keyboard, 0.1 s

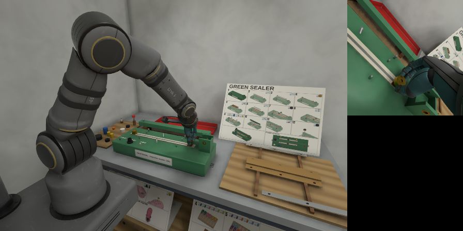R 60 353 648, 1 100 2, 41 -2 91, 17, tips 12 24 105, 20 54 105, 6 52 105. Base. Camera 437, -1 34 94, 100 3 0

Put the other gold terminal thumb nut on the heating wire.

> a1 w1 k1 q6 thumb 0 -2 0 index 0 2 0 middle 0 1 0
